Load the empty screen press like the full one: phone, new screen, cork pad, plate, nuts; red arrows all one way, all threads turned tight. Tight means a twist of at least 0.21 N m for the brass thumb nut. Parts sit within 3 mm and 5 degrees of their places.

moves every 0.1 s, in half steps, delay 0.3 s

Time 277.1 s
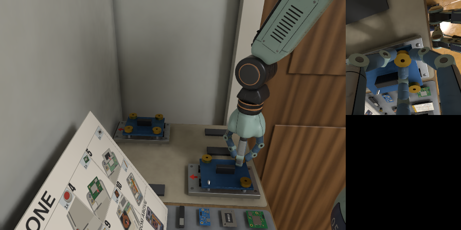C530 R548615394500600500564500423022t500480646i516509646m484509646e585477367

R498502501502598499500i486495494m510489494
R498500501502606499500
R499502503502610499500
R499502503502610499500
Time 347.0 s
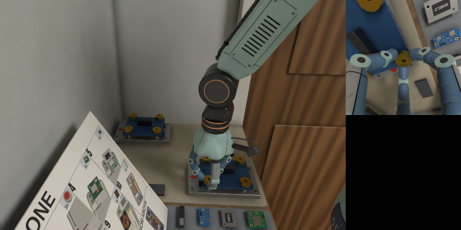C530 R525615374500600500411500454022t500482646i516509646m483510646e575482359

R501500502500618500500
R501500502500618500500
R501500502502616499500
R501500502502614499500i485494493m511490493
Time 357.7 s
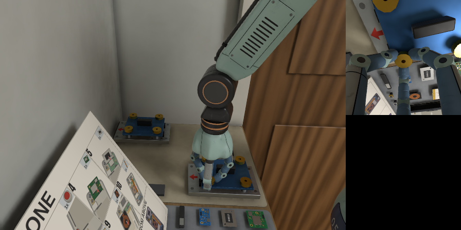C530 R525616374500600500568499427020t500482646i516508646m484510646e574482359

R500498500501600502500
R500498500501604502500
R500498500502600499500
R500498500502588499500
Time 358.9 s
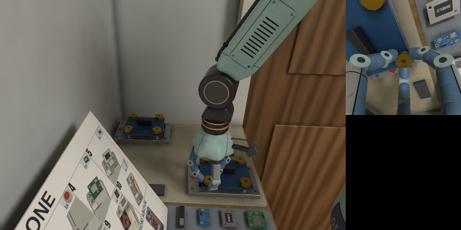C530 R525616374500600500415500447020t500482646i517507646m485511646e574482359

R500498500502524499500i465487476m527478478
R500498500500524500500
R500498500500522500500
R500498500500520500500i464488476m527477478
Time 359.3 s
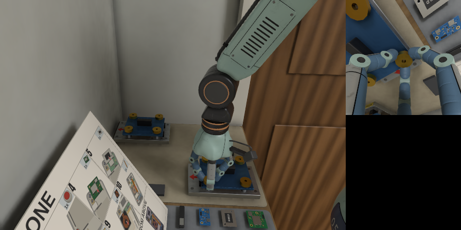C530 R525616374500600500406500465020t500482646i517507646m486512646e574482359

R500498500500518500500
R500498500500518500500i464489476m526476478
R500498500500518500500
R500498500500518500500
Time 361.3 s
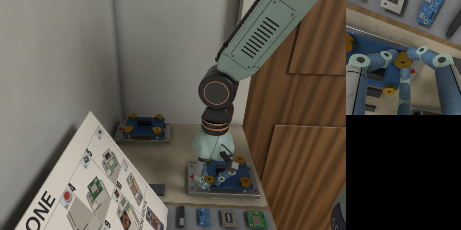C530 R525616373500600500402500522020t500482646i516506646m485513646e574482359

Rt501524486m524468475
Rt501513494i479498490m514482490
Rt500501500i500499500m501500500
Rt500498500i502501500m498501500
Rt500496500i502502500m496501500
Rt500494499i504506499m494501499
Rt500494500i504507499m494500499
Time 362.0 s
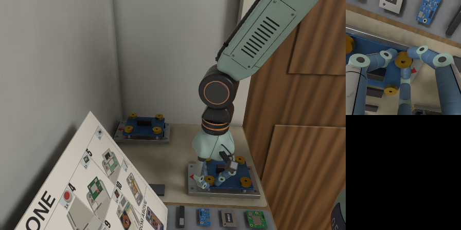C530 R525616373500600500403500524023t500481646i518505647m485514647e574482359

Rt500497501i504507500m496499500
Rt500499501i501503501
hold
Rm500499500
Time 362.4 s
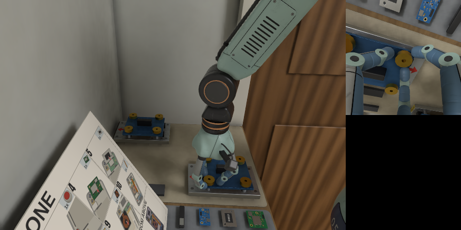C530 R525615374500600500403500524035t500474646i522511646m479515646e574482359

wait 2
R500500500500494500500t500501500i499499500m501499500
R500500500500484500500
R500500500500464500500
R500500500500448500500
R500500500500454500500
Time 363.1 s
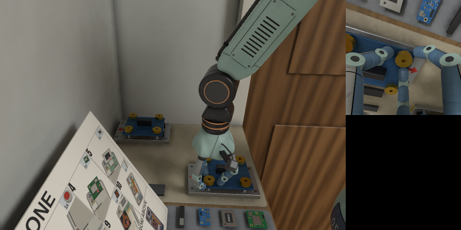C530 R525615374500600500403500522036t500474647i523513647m478513646e574482359

R500500500500470500500
R500500500500484500500
hold
hold
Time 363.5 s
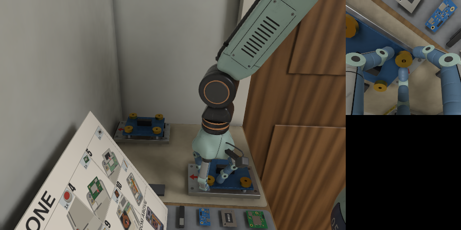C530 R525615374500600500400500492034t500475647i522512647m478513646e574482359

Rt500505500i495497500m504498500
hold
Rt500505500i495497500m504498500
Rt500505500i495497500m504498500
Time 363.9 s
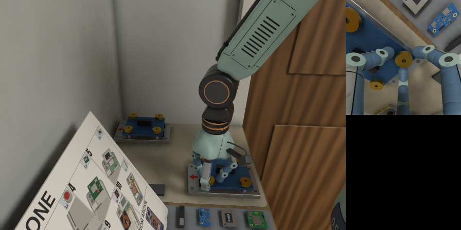C530 R525615374500600500401500484034t500475647i522512647m478512646e574482359

Rt500505500i499500499m504497500
Rt500505498i492496496m506496497
Rt500515492i479488488m519489489
Rt500519490i475485484m523487485
Rt500518490
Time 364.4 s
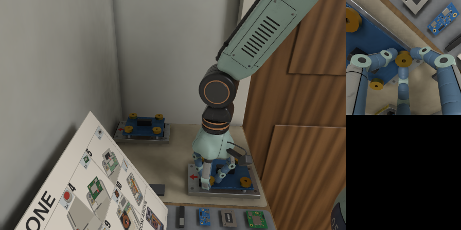C530 R525615374500600500401500485024t500481647i518510647m483510647e574482359

R500498500500506500500
R500498500500514500500
R498498501500516500500t500517491
R500498500500516500500
R499498498500514500500t500519490i474487484m522486485
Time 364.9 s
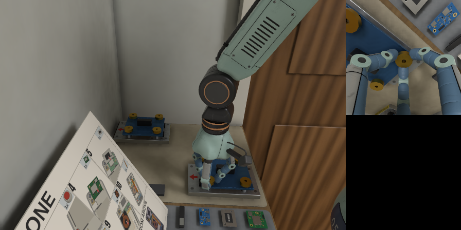C530 R525616374500600500401500486021t500483646i517509647m484510646e574482359

R499498498500514500500t500521488i470486481m524483483
R499498498500514500500t500523486i468485478m527481480
R499498498500514500500t500525485i466485476m528480478
R499498498500514500500i466486476m527479478
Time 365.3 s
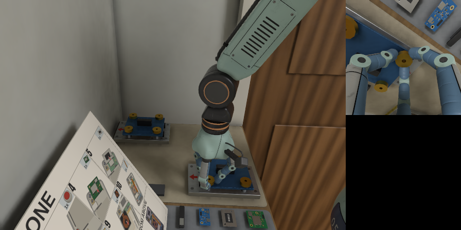C530 R525616374500600500400500498021t500482646i517508647m485511646e574482359

R499498498500514500500
R497498499500514500500
R497498499500514500500i464488476m525477479
R497498497500512500500
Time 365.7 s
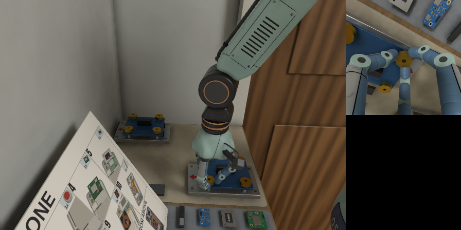C530 R525616374500600500400500508021t500483646i518507646m486512646e574482359

R497498497500512500500
R497498499500512500500i464490476m524475478
R498498501501512502500i465492477
hold
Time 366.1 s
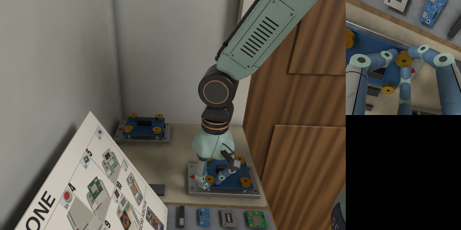C530 R525616374500600499401500517021t500482646i518505646m487513646e574482359

Ri466493478m525473477
hold
Rt501525485i465494478m524472477
Rt500519490i472492484m522479483
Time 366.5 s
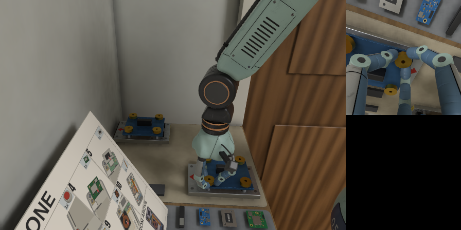C530 R525616373500600500403500524020t500482646i516505646m486513646e574482359

Rt500507497i490498496m507492496
Rt500499500i501501500m499500500
Rt500497500i502502500m497501500
Rt500496500i503503500m496502500
Rt500494500i505507500m493501500
Ri504508500m495499500
Rt500498500i502505500
hold
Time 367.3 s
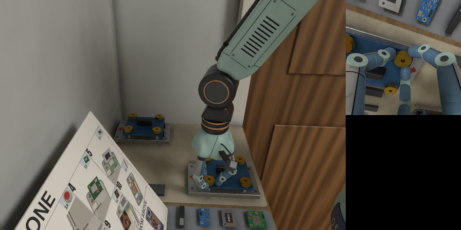C530 R525615374499600500403500524029t500477647i520506646m482515646e574482359

hold
R500480500t500488500i510506500m489506500
R502458499t500476500i520512500m479512500
R507436497t500474500i523514500m476513500
R514420493
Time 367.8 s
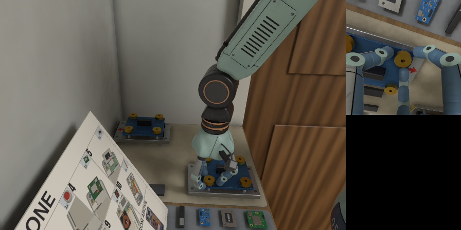C530 R525615374499600500403500524036t500474647i523513646m478514646e574482359

R532416484
R548418475501500497500
R556424473t500499500
R554434473
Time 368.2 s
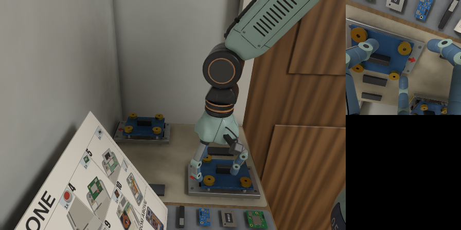C530 R526602373499600500403499524088t500448647i545526647m455526647e584476357

R541450478
R527468486
R514484493
hold
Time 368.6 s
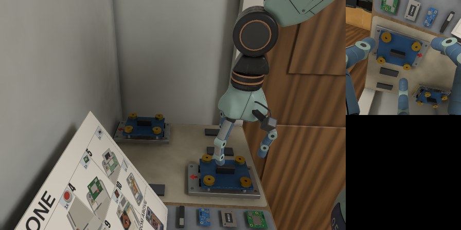C530 R538585367500600500403499524094t500445647i548527647m452528646e604469351

hold
hold
hold
hold
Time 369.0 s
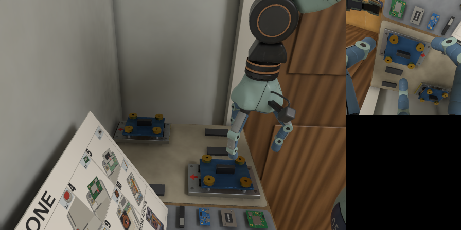C530 R542581366500600500403500524094t500445647i548527647m452528646e611467349

hold
hold
hold
hold
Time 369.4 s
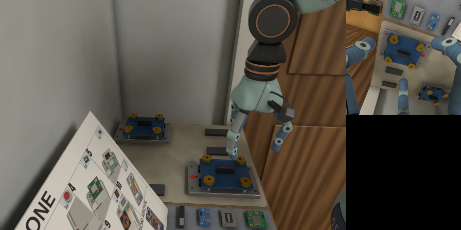C530 R541581366500600500403500524094t500445647i548527647m452528646e611467349

hold
hold
hold
hold
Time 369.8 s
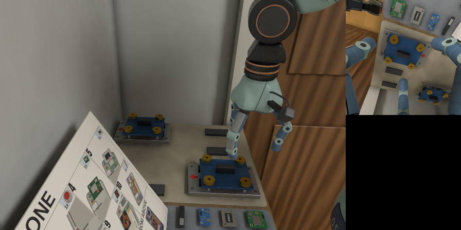C530 R541581366500600500403500524094t500445647i548527647m452528646e610467349

done
